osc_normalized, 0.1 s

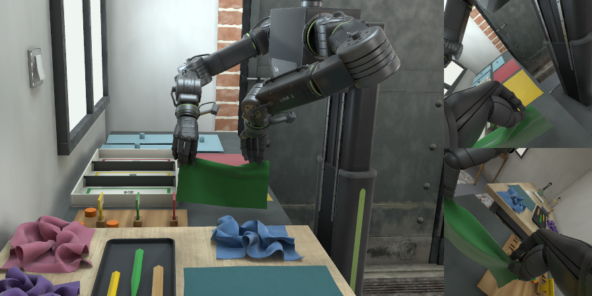R 438 153 153, 7 1 -100, 16 99 2, 0, tips 13 28 104, 21 38 104, 3 37 105, -10 38 102, -23 40 91. L 253 182 156, -10 0 -100, 15 99 -2, 0, tips 12 -36 103, 18 -47 106, 4 -44 105, -11 -40 102, -23 -42 92. Base. Camera 681 1340 501, -26 -93 -25, -97 26 3

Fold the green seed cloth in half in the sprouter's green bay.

[0.046, -0.042, 0.002, -0.003, -0.007, 0.000, 1.00, 0.000, 0.000, 0.000, 0.000, 0.000, 0.000, 0.000, 0.000, 0.000, 0.000, 0.000, 0.000, 0.000, 0.000, 0.000, 0.046, -0.042, 0.016, 0.003, -0.008, -0.001, 1.00, 0.000, 0.000, 0.000, 0.000, 0.000, 0.000, 0.000, 0.000, 0.000, 0.000, 0.000, 0.000, 0.000, 0.000, 0.000, 0.000, 0.000, 0.000]
